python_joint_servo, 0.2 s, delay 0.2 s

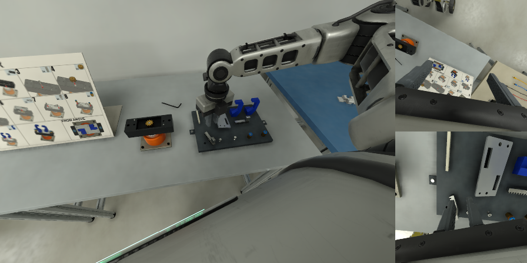R joints 95 53 -108 119 86 -76 -121, 378 -201 81, 0 0 -100, 12 -99 0, 22. L joints 2 142 16 78 141 -111 5, 325 393 495, 0 0 -100, 0 100 0, 110. Torso joints 456. Base. Head -23 54. Camera 107 -28 459, 54 -23 -81, -39 -92 0
right.servo_j([1.661, 0.921, -1.891, 2.069, 1.499, -1.326, -2.115])
right.gripper.move(0.022)
left.servo_j([0.036, 2.470, 0.272, 1.369, 2.461, -1.933, 0.087])
left.gripper.move(0.110)
torso.move(0.456)
base.move(0.000, 0.000, 0.000)
head.move(-0.401, 0.950)

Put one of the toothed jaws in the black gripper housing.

right.servo_j([1.670, 0.931, -1.921, 2.198, 1.456, -1.316, -1.975])
left.servo_j([0.035, 2.472, 0.273, 1.364, 2.461, -1.936, 0.085])
torso.move(0.455)
head.move(-0.398, 0.948)
